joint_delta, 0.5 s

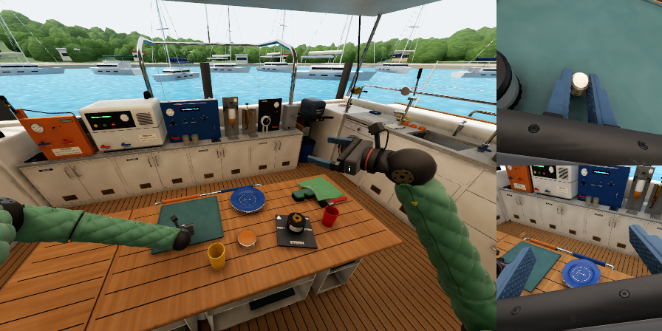R joints 21 43 2 142 -119 61 -4, 630 -238 568, 76 63 -16, 65 -72 26, 110. L joints 77 52 -124 110 3 -71 -58, 737 356 36, 75 31 -59, 38 -93 0, 18. Torso joints 790. Camera 151 0 811, 84 0 -54, 0 -100 0

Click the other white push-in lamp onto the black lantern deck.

R498500500500500499499500 L547510509556544487447482 T501
